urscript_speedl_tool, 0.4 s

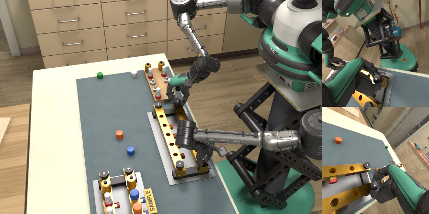R 60 873 1063, 0 100 0, -84 0 54, 20, tips 12 29 124, 23 64 125, 6 63 126, -10 43 56, -22 41 51. L 130 872 772, -1 100 2, -54 1 -84, 20, tips 17 -28 124, 24 -62 126, 6 -63 126, -10 -42 56, -22 -42 51. Base. Camera 945, 0 65 76, 100 0 0

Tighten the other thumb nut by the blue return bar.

speedl(in_tool([0.000, 0.000, -0.001, -0.01, 0.01, -0.36]), a=5) # right
rq_move(189) # right
set_thumb([-0.004, -0.022, 0.003]) # right
set_index([0.001, 0.014, 0.002]) # right
set_middle([0.000, 0.015, 0.003]) # right
set_ring([0.000, -0.003, 0.000]) # right
set_little([0.000, 0.000, 0.000]) # right
speedl(in_tool([0.001, 0.000, 0.000, 0.00, 0.01, -0.61]), a=5) # left
rq_move(189) # left
set_thumb([0.001, 0.024, 0.004]) # left
set_index([0.003, -0.017, 0.003]) # left
set_middle([0.000, -0.016, 0.003]) # left
set_ring([0.000, 0.002, 0.000]) # left
set_little([0.000, 0.000, 0.000]) # left
set_base([0.000, 0.000, 0.000])
